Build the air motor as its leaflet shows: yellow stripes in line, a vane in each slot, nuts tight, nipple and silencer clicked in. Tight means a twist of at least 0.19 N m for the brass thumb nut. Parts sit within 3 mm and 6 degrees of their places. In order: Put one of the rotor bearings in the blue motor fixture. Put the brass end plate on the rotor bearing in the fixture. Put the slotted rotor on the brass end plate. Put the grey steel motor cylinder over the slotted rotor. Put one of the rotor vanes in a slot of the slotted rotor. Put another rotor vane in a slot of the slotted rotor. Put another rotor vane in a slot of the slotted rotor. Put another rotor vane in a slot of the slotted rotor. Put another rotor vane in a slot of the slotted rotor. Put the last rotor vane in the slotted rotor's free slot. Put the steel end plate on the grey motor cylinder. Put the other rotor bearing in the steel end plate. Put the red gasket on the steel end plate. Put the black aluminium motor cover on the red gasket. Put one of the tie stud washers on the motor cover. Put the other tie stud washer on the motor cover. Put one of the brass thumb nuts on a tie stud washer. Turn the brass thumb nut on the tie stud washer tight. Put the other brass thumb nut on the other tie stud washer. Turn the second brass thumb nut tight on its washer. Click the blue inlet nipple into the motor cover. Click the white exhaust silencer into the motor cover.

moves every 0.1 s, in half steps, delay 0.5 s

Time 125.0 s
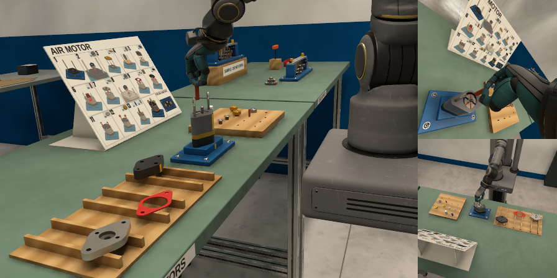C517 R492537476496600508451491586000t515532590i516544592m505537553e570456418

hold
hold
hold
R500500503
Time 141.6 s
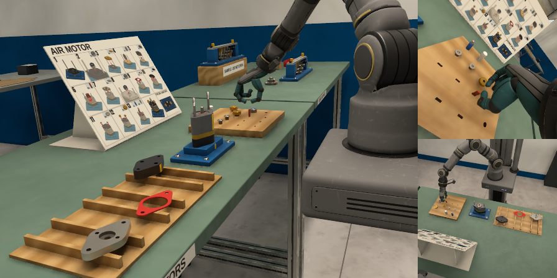C517 R528562544500600500409500542005t515526590i515552592m505537562e572472473

R500520500
R500538500500498500500
R500538500
hold
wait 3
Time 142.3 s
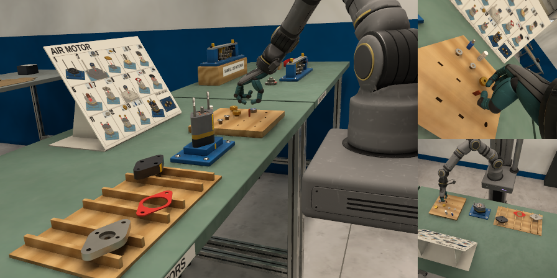C517 R528563544500600500409500542005t515526590i515552592m505537562e572473474

Rt500503500i500497500
Rt500505500i500495500
Ri501495500
Ri501494500
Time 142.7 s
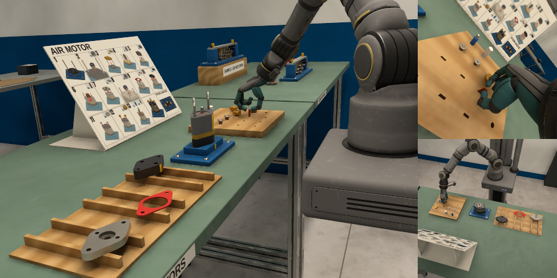C517 R528567544500600500409500541005t515526590i515552592m505537562e572474476

Rt500503500i501495499
Ri500495499
Rt500499500i500499500
Rt500501499i500498499
Rt500503497i501496497m500500497
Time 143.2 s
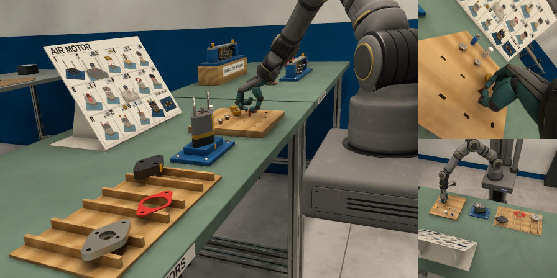C517 R528567544500600500409500541000t515531590i516547592m505537562e572474476

hold
Rt501504498i501495498
Ri501496498m500500497
hold
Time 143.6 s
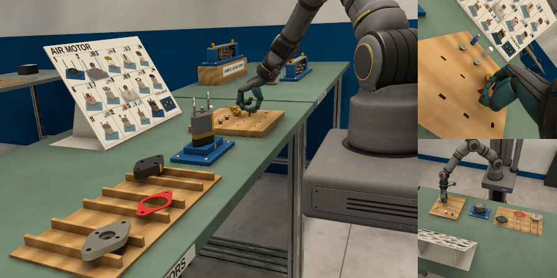C517 R528567544500600500409500541000t515531590i516544592m505537562e572474476

R498486501m500500497
R498460501
R493428490m500500498
R484404469501502502500
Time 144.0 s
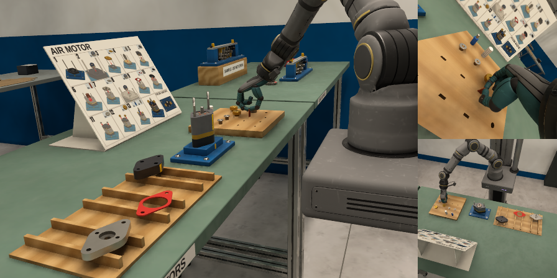C517 R528567544500600500409500541000t515531590i516543592m505537559e572474476

R467396440i500496498m500500498
R453402410501504504500
R442410389501504504500
R436414378501506504500m500501499
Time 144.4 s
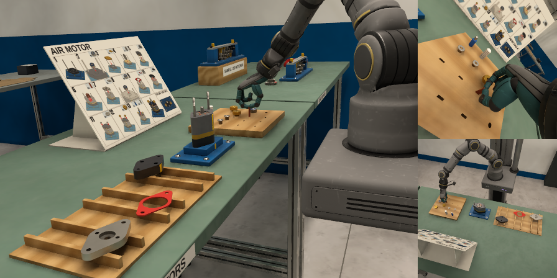C517 R527560543500600500409500541000t515532590i517543592m505537555e572472474

R435416374501506504500
R434418372501506504500
R432428369501504504500
R429442366501504504500
